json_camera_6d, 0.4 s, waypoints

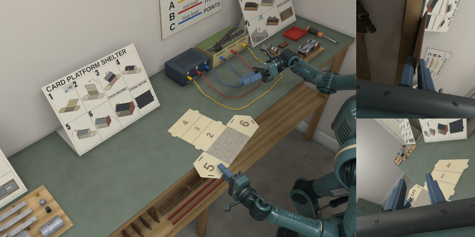R 256 -146 1297, -89 45 -10, -21 -19 96, 38. L 163 189 1257, -56 -58 59, -2 -70 -71, 9. Base. Camera 1894, -2 -70 -71
{"right": {"position": [0.256, -0.146, 1.297], "rotation": [-0.409, -0.872, -0.267, -0.211, -0.194, 0.958], "gripper": 0.038}, "left": {"position": [0.163, 0.189, 1.257], "rotation": [-0.827, 0.408, -0.386, -0.015, -0.703, -0.711], "gripper": 0.009}, "base": [0.000, 0.000, 0.000]}

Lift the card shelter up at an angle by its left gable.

{"right": {"position": [0.286, -0.218, 1.272], "rotation": [-0.244, -0.968, -0.062, -0.285, 0.011, 0.958], "gripper": 0.038}, "left": {"position": [0.162, 0.188, 1.258], "rotation": [-0.827, 0.409, -0.385, -0.018, -0.704, -0.710], "gripper": 0.005}, "base": [0.000, 0.000, 0.000]}
